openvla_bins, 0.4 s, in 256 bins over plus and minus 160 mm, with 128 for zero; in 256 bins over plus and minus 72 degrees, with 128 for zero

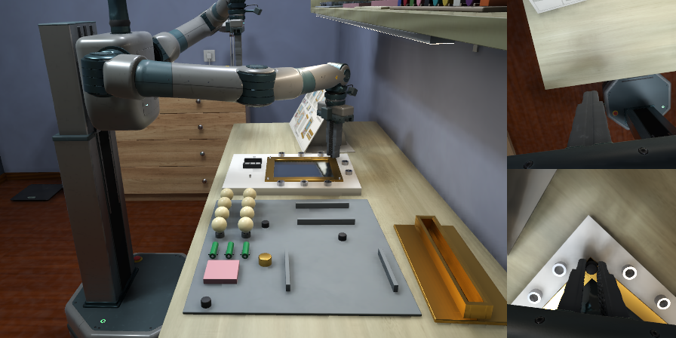R 267 -54 1418, 3 93 35, 50 29 -82, 18. L -58 -429 1711, 3 93 35, -5 36 -93, 0. Base. Camera 512, -3 -93 -36

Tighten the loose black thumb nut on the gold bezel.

129 128 128 131 208 159 24 128 128 128 128 128 128 0 128 128 128
